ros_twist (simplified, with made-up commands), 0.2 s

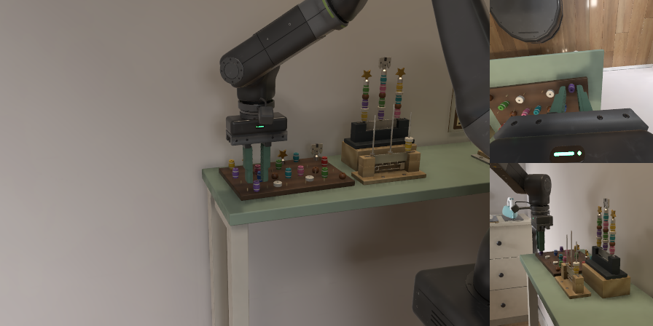R 413 345 885, 0 0 -100, -6 100 0, 21. Camera -578 574 1262, 93 -19 -33, -21 -98 -1

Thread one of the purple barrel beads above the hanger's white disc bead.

twist: {linear: {x: 0.001, y: -0.001, z: -0.034}, angular: {x: 0.00, y: 0.00, z: 0.00}}
gripper: {position: 0.021}
